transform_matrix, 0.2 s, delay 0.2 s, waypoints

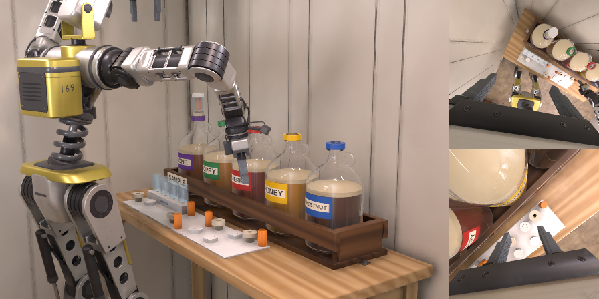R 284 -432 191, 10 -11 -99, -73 -68 1, 56. L 427 123 671, 0 0 -100, 0 -100 0, 110. Base. Camera -1051 -1481 589, 75 63 -18, 64 -77 -1
right matrix: 0.672 -0.734 0.097 0.284 -0.725 -0.679 -0.113 -0.432 0.149 0.006 -0.989 0.191; gripper: 0.056
left matrix: 1.000 0.000 0.000 0.427 0.000 -1.000 0.000 0.123 0.000 0.000 -1.000 0.671; gripper: 0.110
base: 0.000 0.000 0.000

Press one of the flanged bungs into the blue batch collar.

right matrix: 0.672 -0.734 0.098 0.264 -0.725 -0.679 -0.112 -0.448 0.149 0.004 -0.989 0.098
left matrix: 1.000 0.000 0.000 0.427 0.000 -1.000 0.000 0.122 0.000 0.000 -1.000 0.671
base: -0.001 0.000 0.000
